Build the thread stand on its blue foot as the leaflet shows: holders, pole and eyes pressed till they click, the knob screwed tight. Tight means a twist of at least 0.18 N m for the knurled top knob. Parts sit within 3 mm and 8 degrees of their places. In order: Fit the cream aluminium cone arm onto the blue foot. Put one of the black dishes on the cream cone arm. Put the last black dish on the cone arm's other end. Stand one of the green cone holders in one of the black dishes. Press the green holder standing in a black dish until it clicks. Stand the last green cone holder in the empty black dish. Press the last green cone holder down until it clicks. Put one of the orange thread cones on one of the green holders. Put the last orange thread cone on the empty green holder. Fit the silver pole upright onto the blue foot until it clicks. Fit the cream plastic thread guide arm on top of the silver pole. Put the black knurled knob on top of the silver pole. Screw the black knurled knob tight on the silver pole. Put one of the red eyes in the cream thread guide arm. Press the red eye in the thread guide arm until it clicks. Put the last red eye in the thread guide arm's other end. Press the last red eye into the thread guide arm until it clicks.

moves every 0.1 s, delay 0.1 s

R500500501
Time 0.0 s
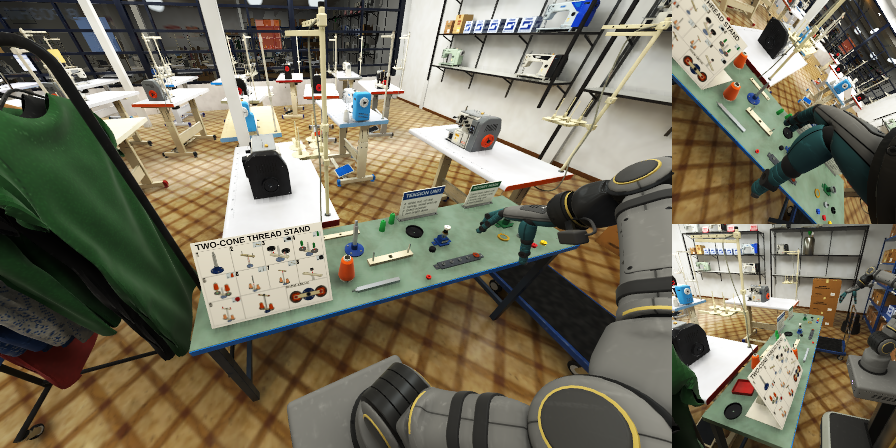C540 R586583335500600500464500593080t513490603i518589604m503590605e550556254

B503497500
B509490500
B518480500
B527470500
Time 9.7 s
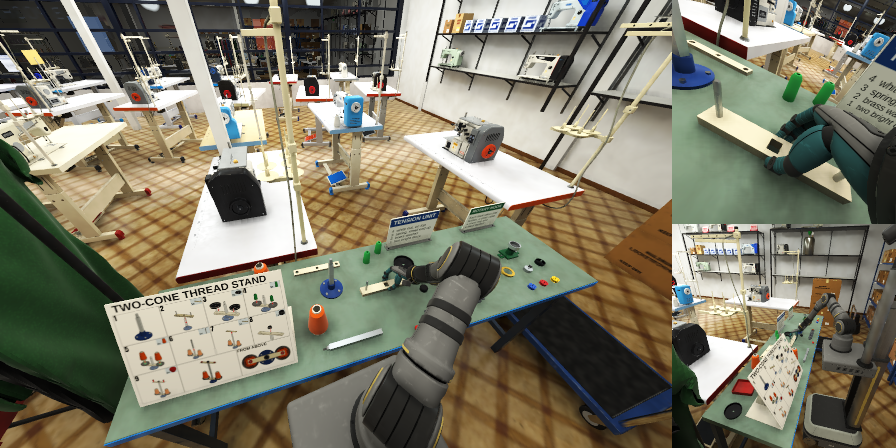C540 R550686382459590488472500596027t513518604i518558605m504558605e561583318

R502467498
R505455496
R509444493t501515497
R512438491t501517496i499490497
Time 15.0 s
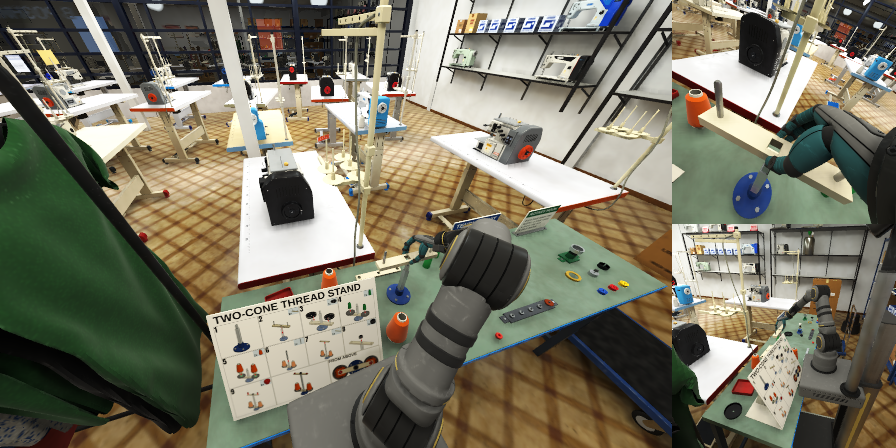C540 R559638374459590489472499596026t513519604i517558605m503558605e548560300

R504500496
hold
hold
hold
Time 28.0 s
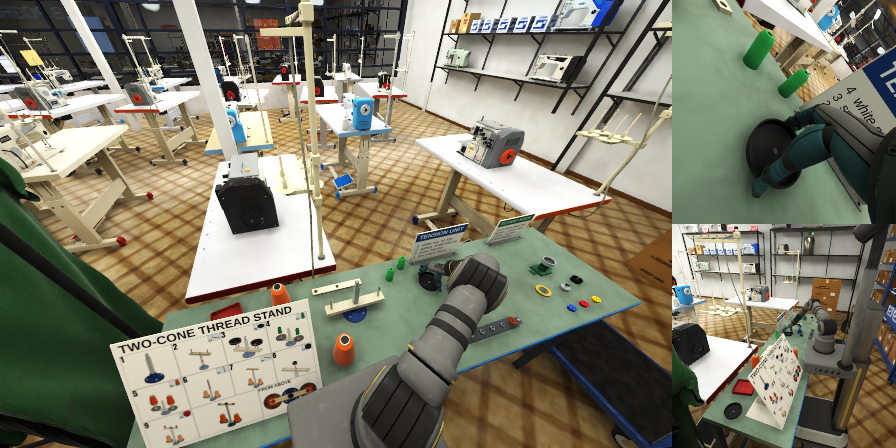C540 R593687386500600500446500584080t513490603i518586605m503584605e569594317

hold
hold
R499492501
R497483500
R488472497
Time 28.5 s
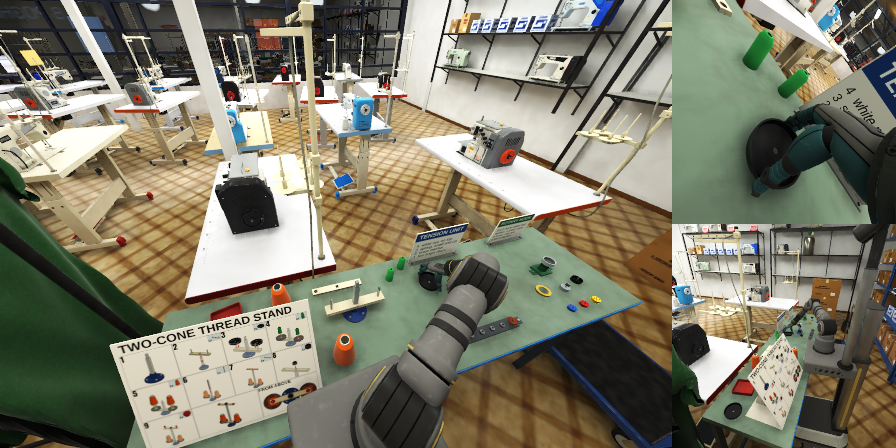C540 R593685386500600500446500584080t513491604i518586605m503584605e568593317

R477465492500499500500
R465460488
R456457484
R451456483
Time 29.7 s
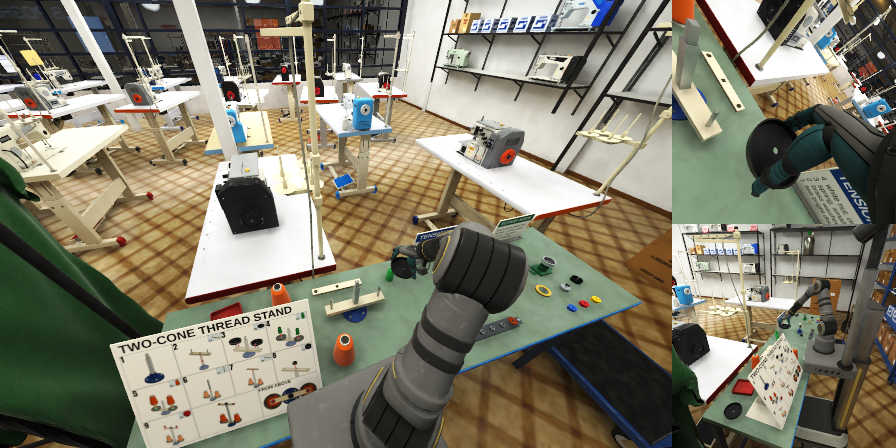C540 R553646372501600500445500583080t513491604i518586605m503585605e541555294

R456462484500499501500
R463468487
R471475490
R482484494
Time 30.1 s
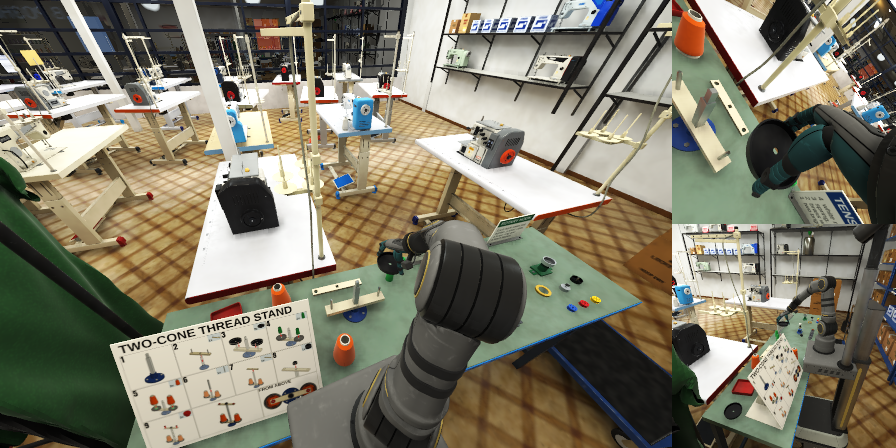C540 R540635368500600500444500583080t512490603i518586605m504584605e532550284

hold
hold
hold
hold
Rt501512503i499492502 B500501500
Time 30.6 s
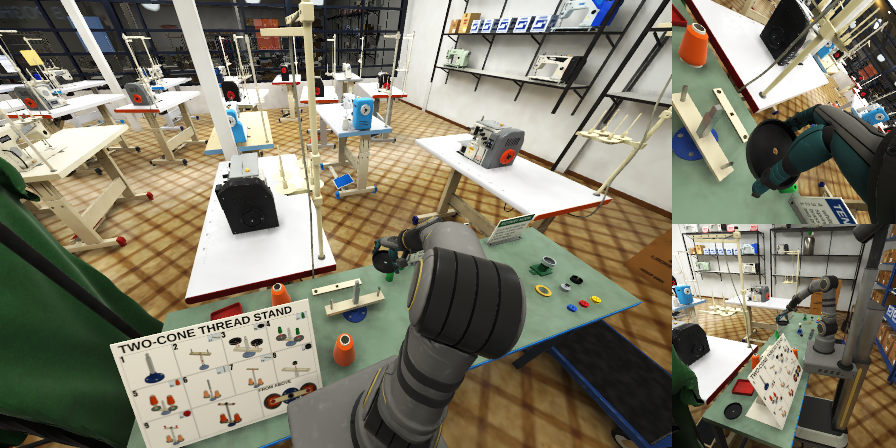C540 R538633367500600500444500583080t512490603i518586605m504584605e530550282

B500508500
B500522500
B500537500
B500549500
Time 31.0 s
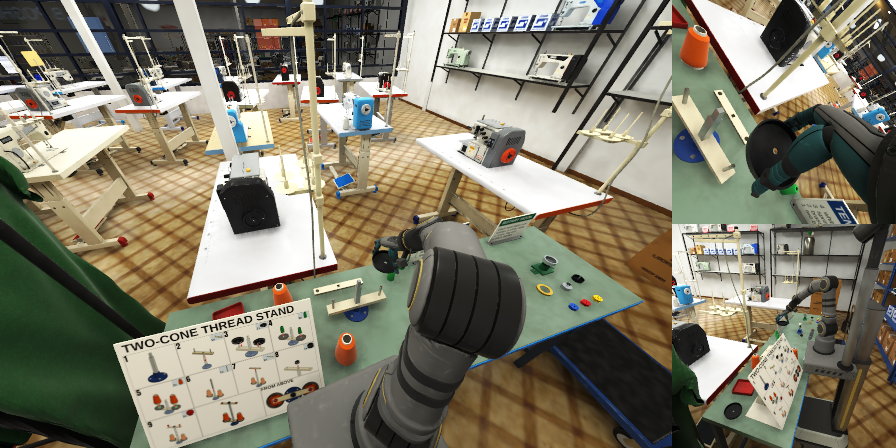C540 R537634367499600500444500583080t513490603i518586605m504584606e526550281

B500556500
R499500500 B500559499
B500557499
B500551500
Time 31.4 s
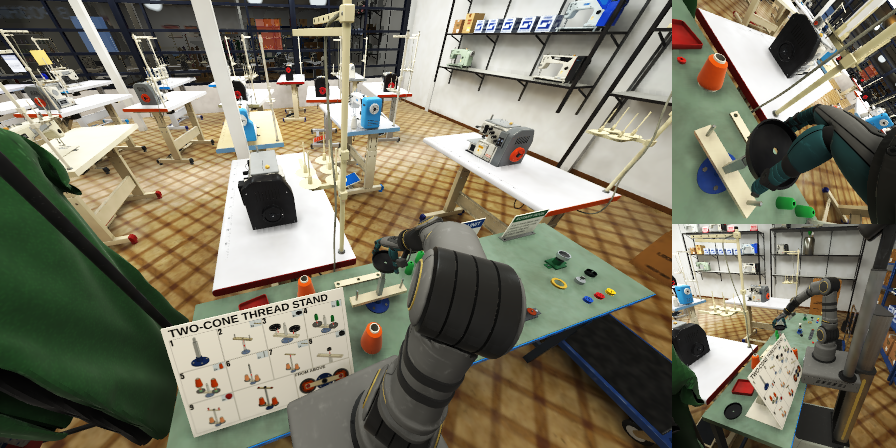C540 R538633367500600500444500583080t513490603i518586605m504584606e527550282

B500540500
B500525500
hold
hold
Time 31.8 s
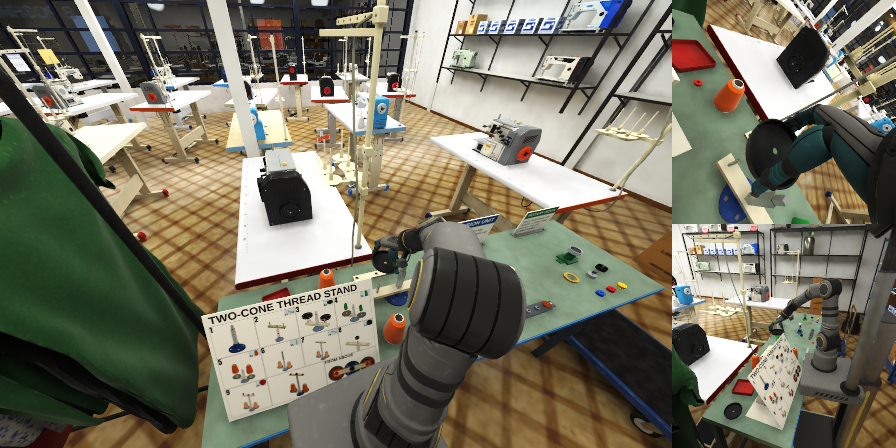C540 R538633367500600500444500583080t513490603i518586605m504584606e531550283

hold
hold
hold
hold
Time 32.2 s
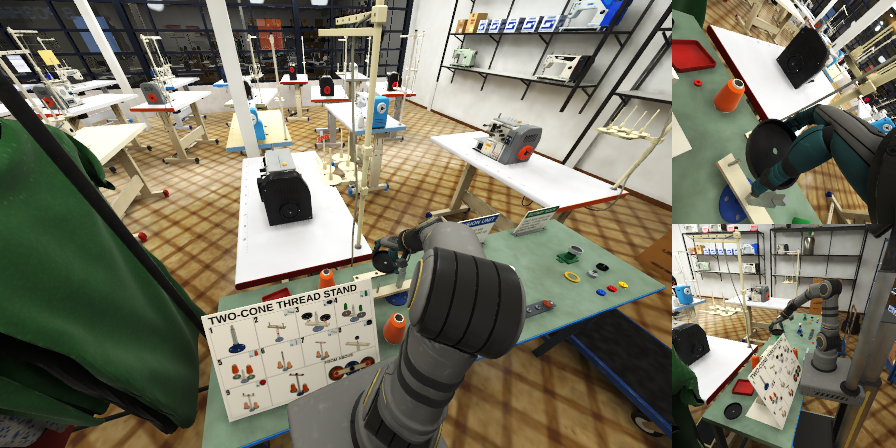C540 R538633367500600500444500583080t513490603i518586605m504584606e530550283

hold
R499515500
R498531500
R497547499
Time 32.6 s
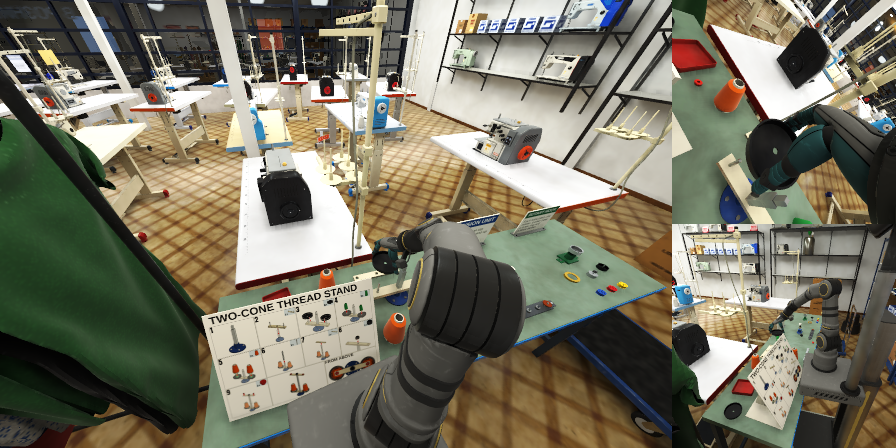C540 R538637367500600500444500583080t513490603i518586605m504584606e531550284

R496554499
R496550499
R496542499
R497527499
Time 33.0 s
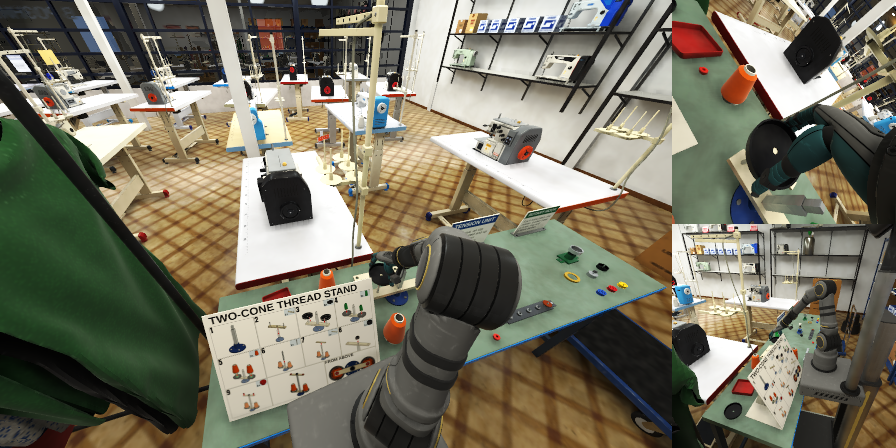C540 R536652366499600500444500583080t513490603i518586605m504584606e536552292

hold
hold
R500502500t499511503i500492502m500494500
hold
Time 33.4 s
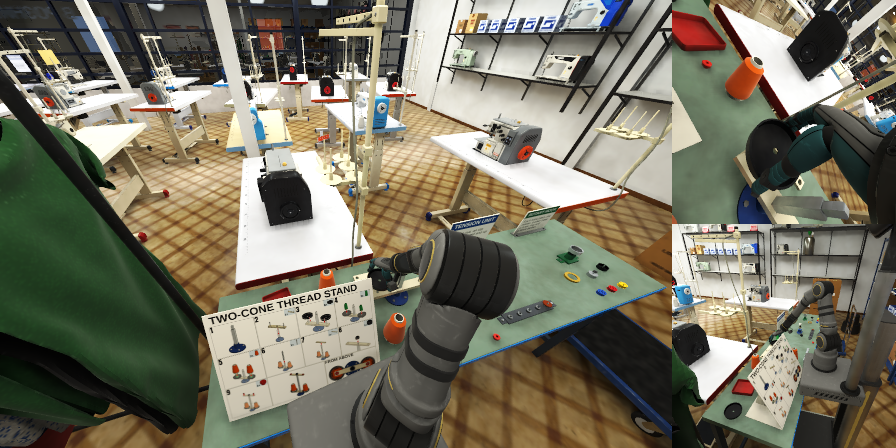C540 R536656366500600500444500583080t513490603i518586605m504584606e537553294

R500500500
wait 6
R501500501
hold
hold
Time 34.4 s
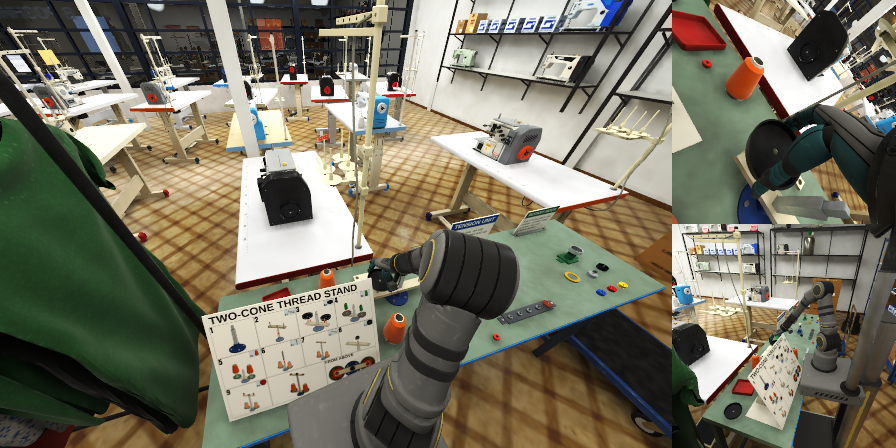C540 R536656366500600500444500583080t512490603i518585605m503584605e537553294

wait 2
R500502500499500500500
R500504500t501512503i499493502
R500506500
R500508500
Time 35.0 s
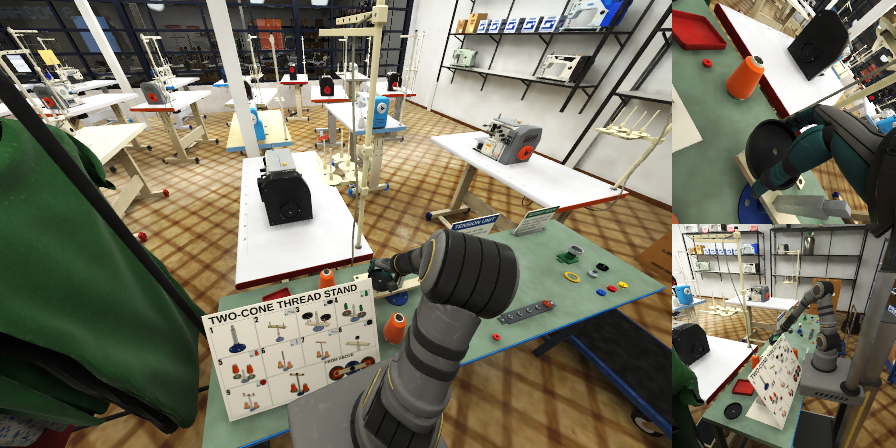C540 R536657366500600499444500583080t512490603i518586605m503583605e538554294

R500509500
R500510501
R500511501
R500513501
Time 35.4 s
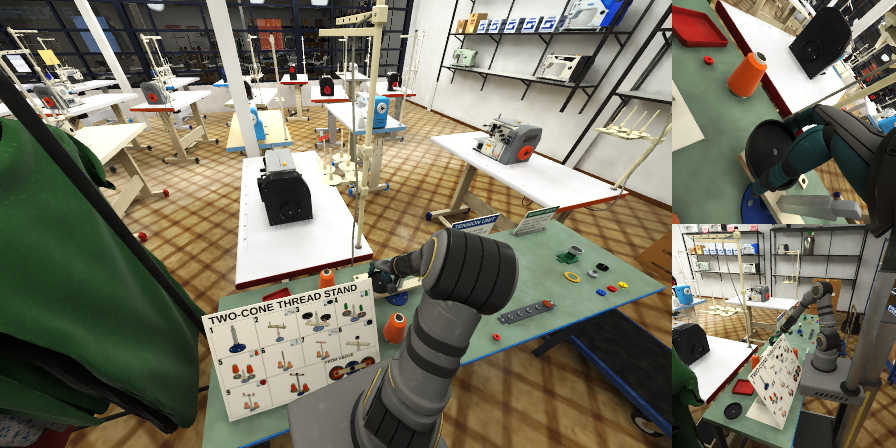C540 R536659366500600499444501583080t513489603i518585606m503583605e539555296

R500517500
R500522500
R500526500
R500526500
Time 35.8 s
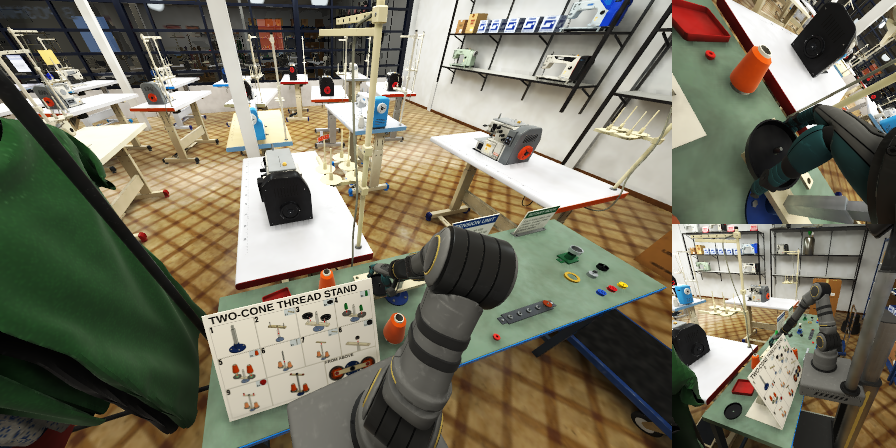C540 R536665366500600499444501583080t513489603i518585606m503583605e543557300

R500522501
R500517501
hold
R500505500
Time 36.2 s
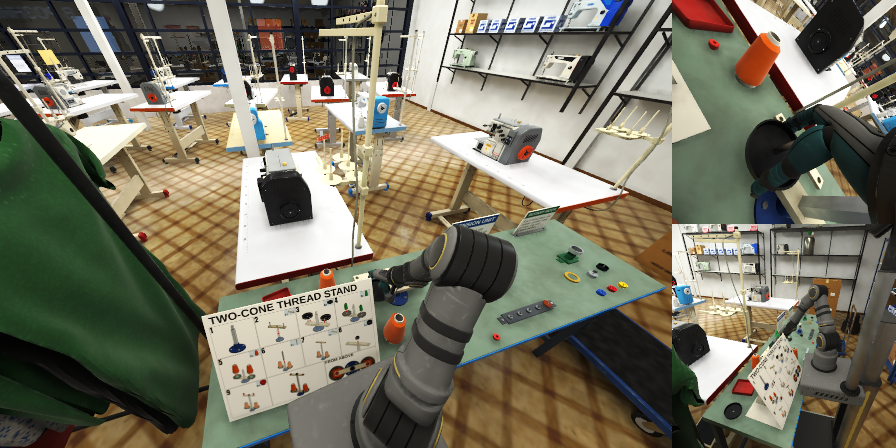C540 R536672366500600499444501583080t513489603i518585606m503583605e546560303

hold
hold
hold
Rt499509502i500495501m500497500
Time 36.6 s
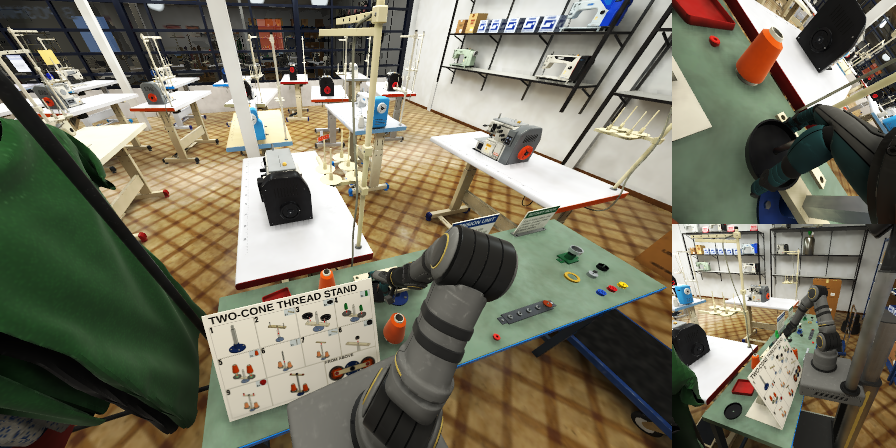C540 R536673366500600499444501583080t513489603i518585606m503583605e547561303

Rt500503501i500498500m500499500
Rt500499500i500501500m500501500
Rt500499500m500502500
Rt500499499i500503499m500503500
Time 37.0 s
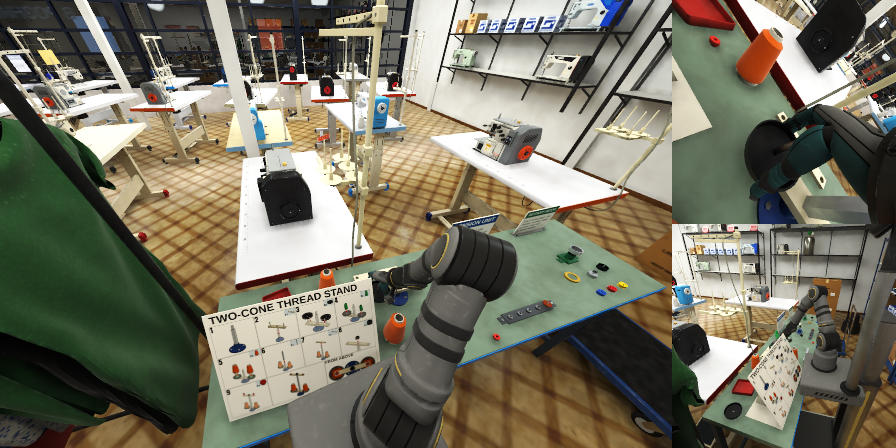C540 R536673366500600499444501583080t513487602i518586605m503584605e547561303

Rt500498499i500503499m500503500
Rt500495497i500507497m500507499
Rt499493496i500511494m500512495
Rt500495497i500509495
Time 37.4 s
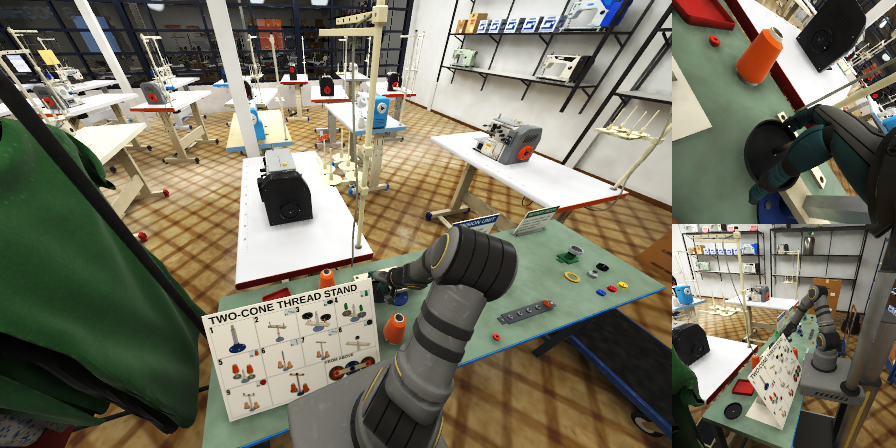C540 R536673366500600499444501583080t513482600i518590604m503591604e547561303

Ri500507495
hold
hold
Rt500500499
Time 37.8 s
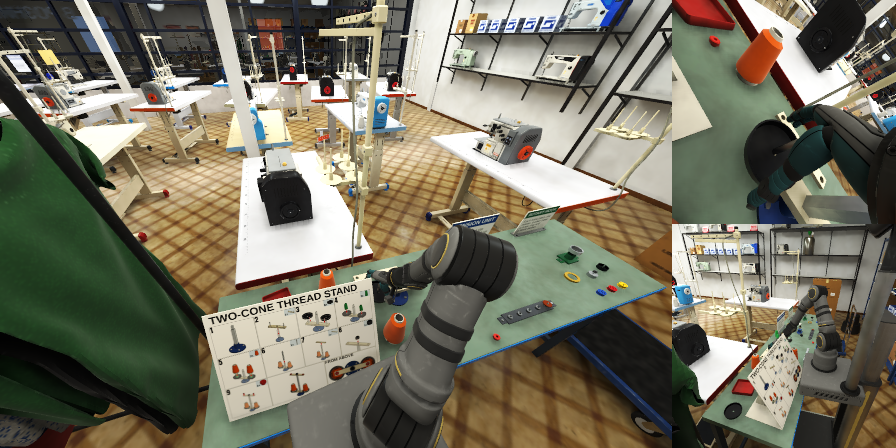C540 R536673366500600499444501583080t513480599i518596599m503598601e547561303

hold
R500499500i500501500
R500491500
R500480501
R500463501
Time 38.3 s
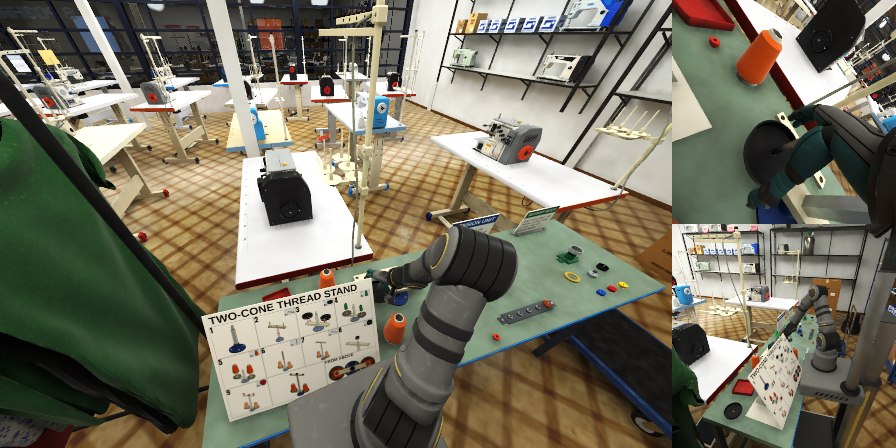C540 R536671366500600499444500583080t513481598i518598599m503598601e545559302

R500450501500499500500
R500438501500494501500
R499431500500489501500
R494429500499484500500
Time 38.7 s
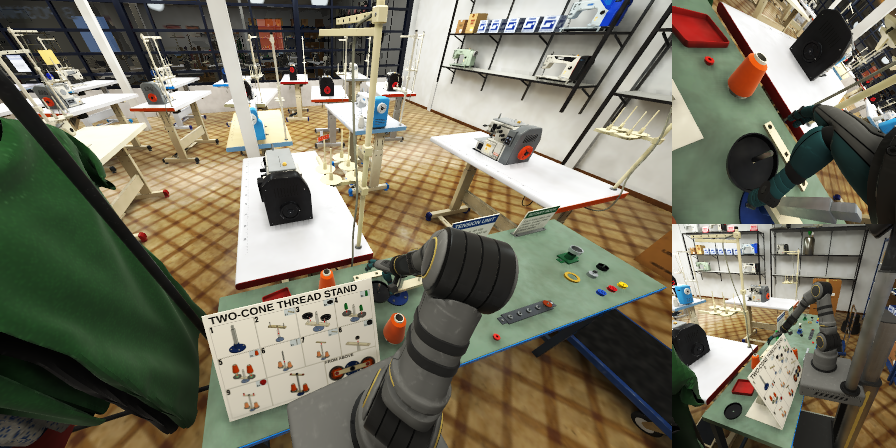C540 R536653367499600500440499580080t513481598i518598599m503598601e537553293

R487431501499482500500
R472442503499479499500
R458455505499478500500
R443471507500477500500
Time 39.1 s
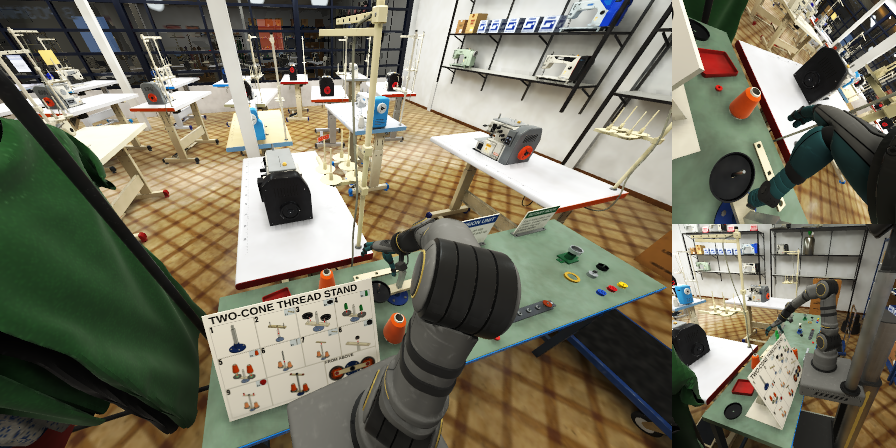C540 R529634367500600499425500566080t513481598i518598599m503598601e531550287

R434483509500477500500
R428491509500478500500
R426496509500479500500
R425498509500479501500
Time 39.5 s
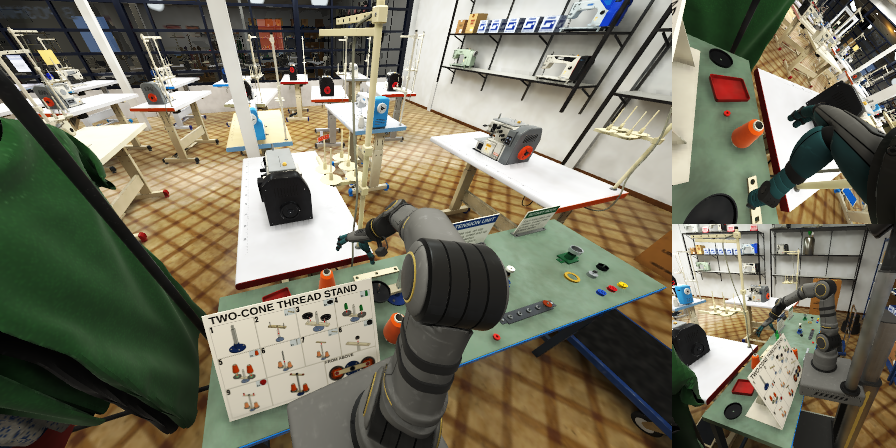C540 R508630370500600499411501546080t513481598i518598599m503598601e530551290

R425500508500479501500
R425500505500479501500
R426500502500479501500
R426501494501481501500
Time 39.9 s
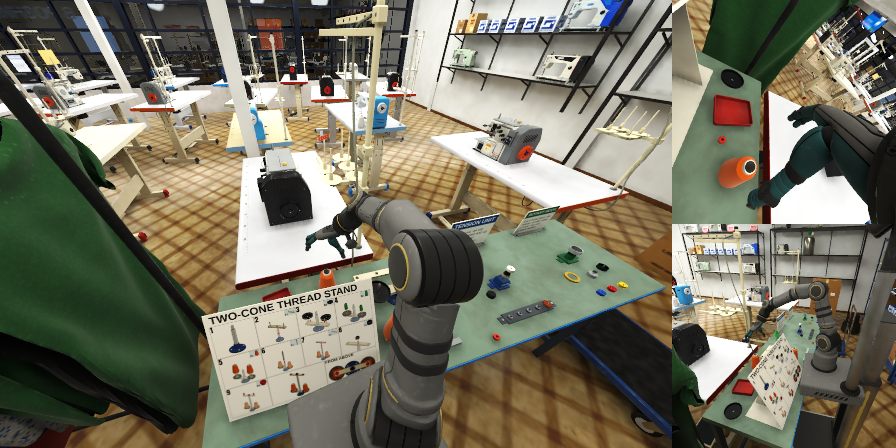C540 R485630372500600499403501525080t513481598i518598599m503598601e528554298

R428503487501482500500
R432511479501483500500
R437520473500483500500
R444531470500482501500
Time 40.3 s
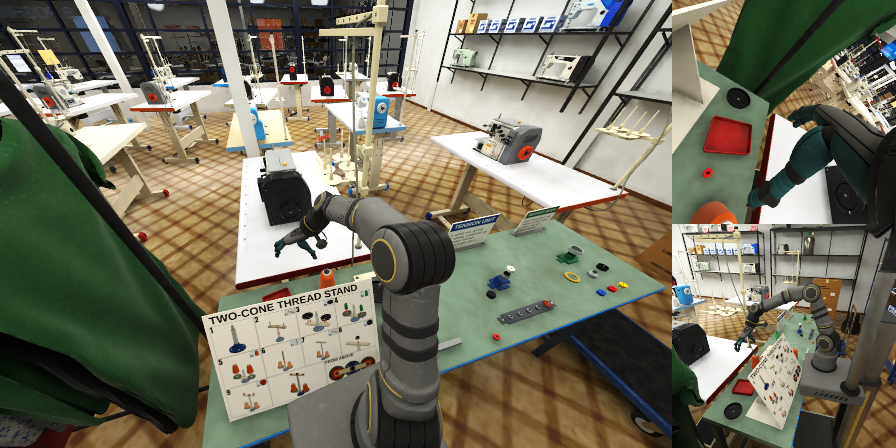C540 R464632367501600499400501506080t513481598i518598599m503598601e523557304

R449539468500479501500
R453546468500479501500
R455549468500479501500
R457551467500480500500
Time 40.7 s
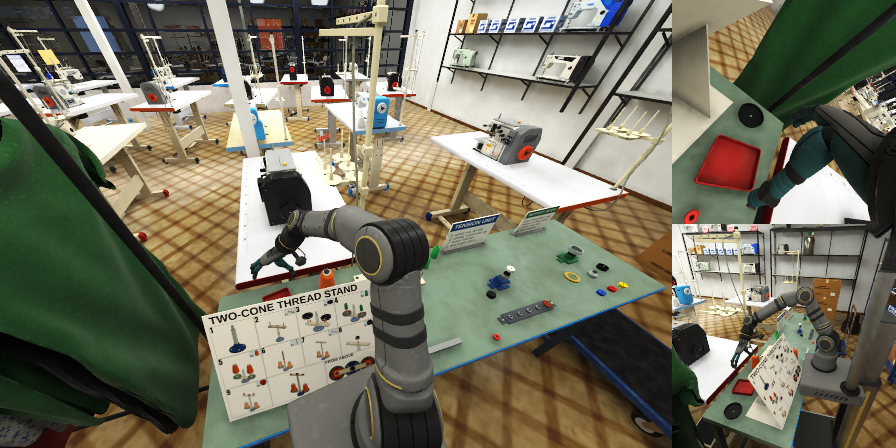C540 R448646357500600499401500484080t513481598i518598599m503598601e518562312

R458552467500480500500
R460550469501481500500
R463547471501483501500
R469539476500486501500
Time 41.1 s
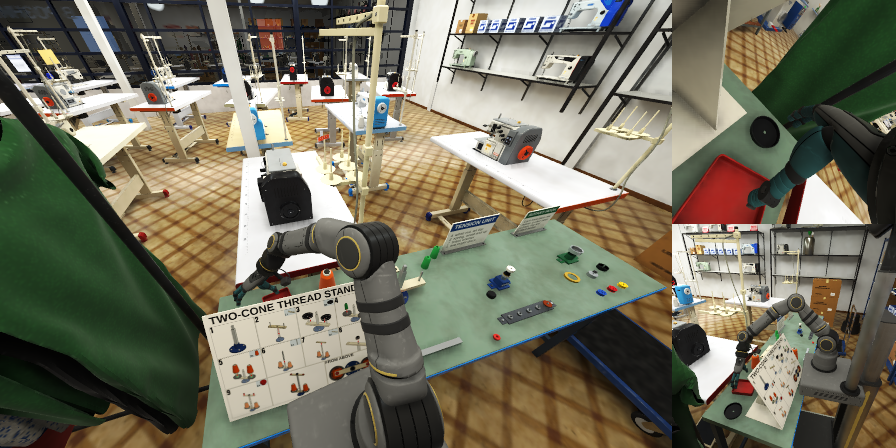C540 R435661347501600500407501464080t513481598i518598599m503598601e510571319

R476531481500489501500
R485519488500493500500
hold
hold
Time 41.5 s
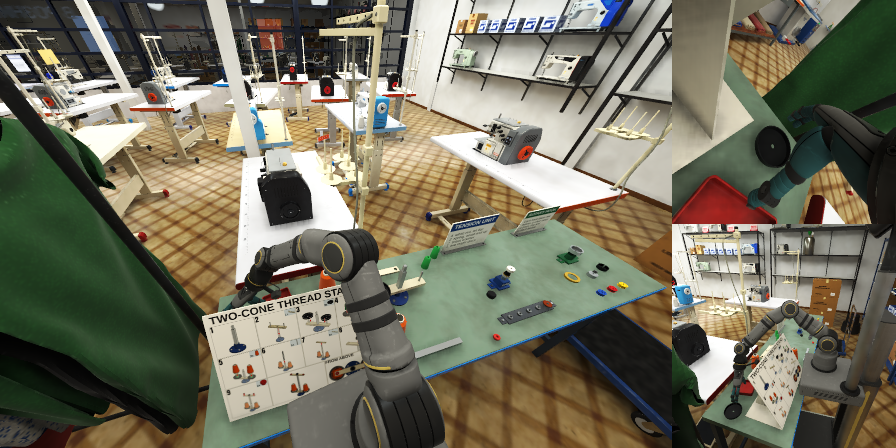C540 R429669342500600500411500455080t513481598i518598599m503598601e505577322

hold
R501500500
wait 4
R501499500
hold
hold
R501497500
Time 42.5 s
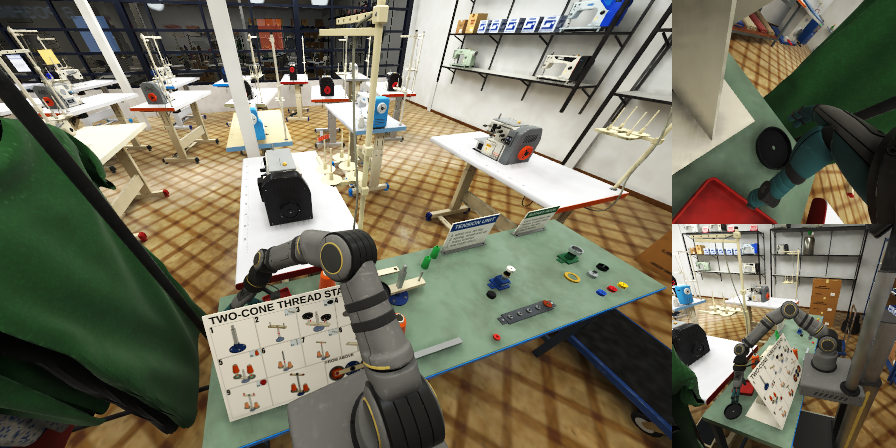C540 R429669342501600500411500455080t513481598i518598599m503598601e505577323

R501493500e502495502
R501490500e502491502
R501490500e501491502
hold
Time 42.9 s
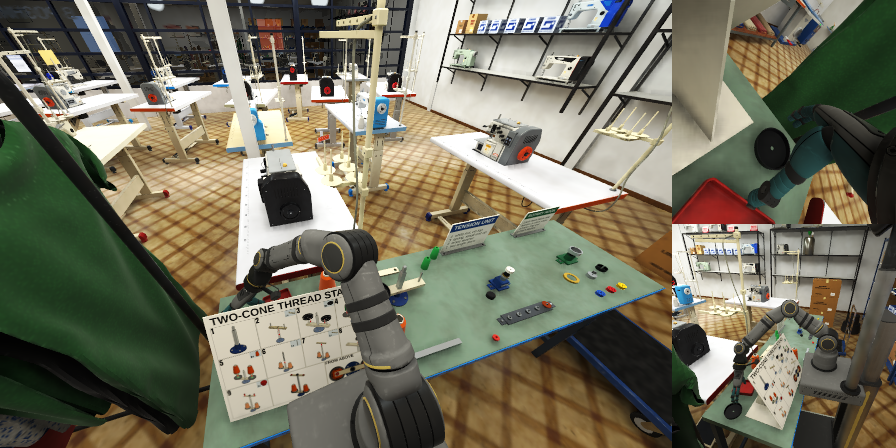C540 R429669342501600500411500455080t513481598i518598599m503598601e506578323

hold
hold
hold
B501504500
R500499501 B505515500
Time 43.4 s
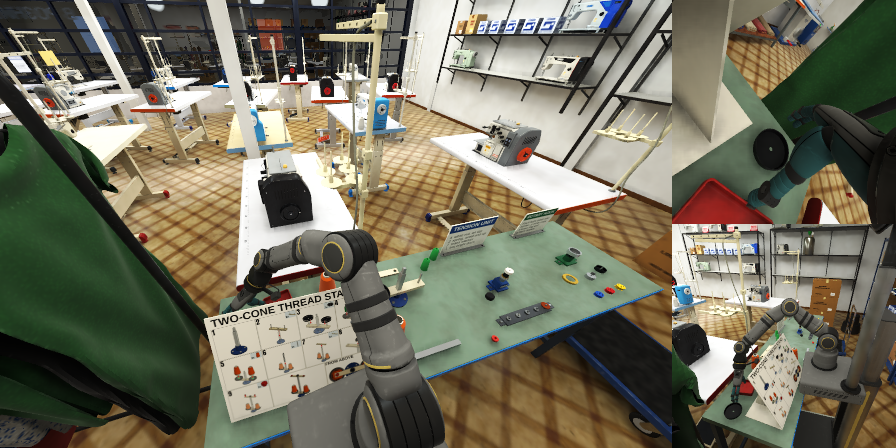C540 R429670342501600500411500455080t513481598i518598599m503598601e505578323

B510529500
B512535500
B510529500
B506515500
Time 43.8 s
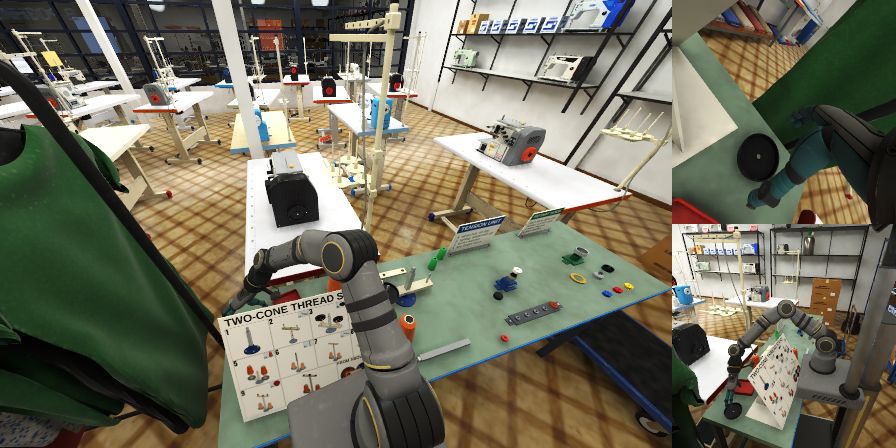C540 R429670342501600500411501455080t513481598i518598599m503598601e505578323

hold
hold
hold
hold
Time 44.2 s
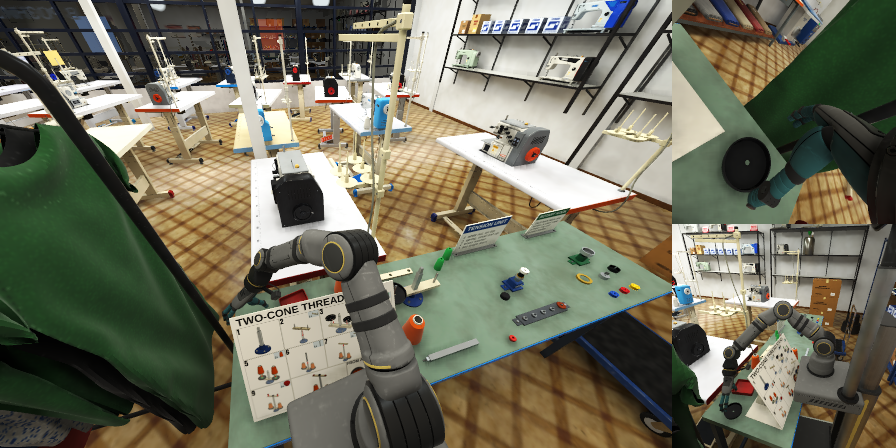C540 R429669342500600500411500455080t513481598i518598599m503598601e505578323

hold
hold
R501511500
R500522500500500501500
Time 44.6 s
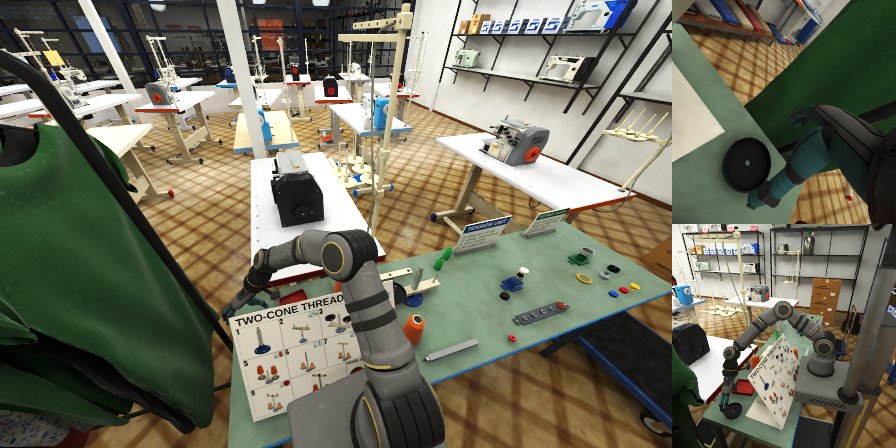C540 R429670342501600500411500455080t513481598i518598599m503598601e505578323

R500529499
R499527499
R500519499
R500510500
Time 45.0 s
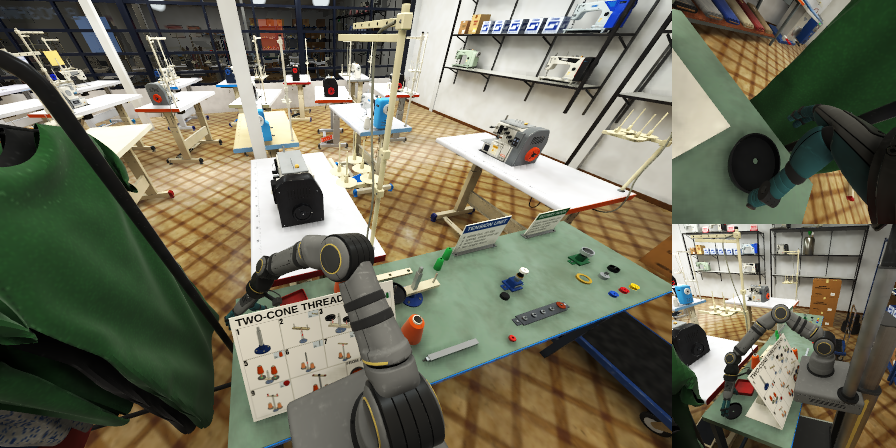C540 R429678342500600500411500455080t513481598i518598599m503598601e504583326

hold
hold
hold
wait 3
R501507502
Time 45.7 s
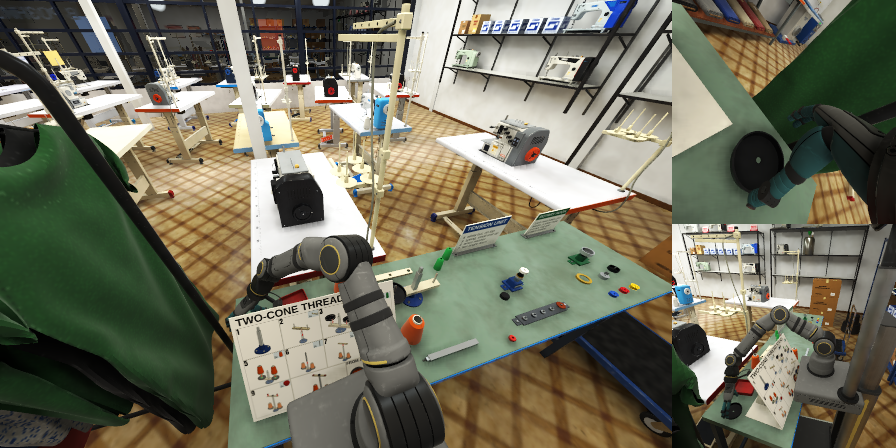C540 R429679342500600500411500455080t513481598i518598599m503598601e504584326

R502515503
R502522503
R502525502
R501523501
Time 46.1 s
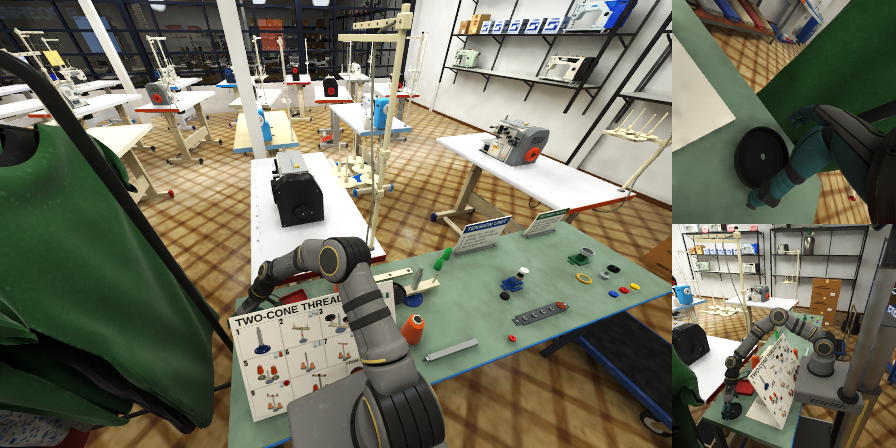C540 R429685342500600500411500455080t513481598i518598599m503598601e504588328

R501518501
R501512500
hold
hold
